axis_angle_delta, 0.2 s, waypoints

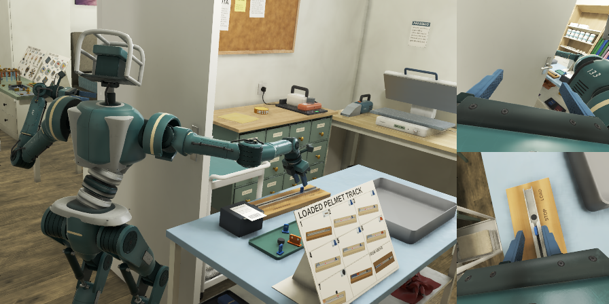R 449 -669 83, 44 -25 -86, -49 -87 0, 34. L 273 268 337, 36 -93 -7, -93 -36 3, 110. Base. Camera -1401 -961 796, 90 31 -31, 35 -93 8

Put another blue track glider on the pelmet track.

right position: -1.5 3.0 3.6; rotation: 0.09 0.19 -0.98 5.3; gripper: 3.6
left position: 0.0 0.0 0.0
base: 0.0 0.0 0.0
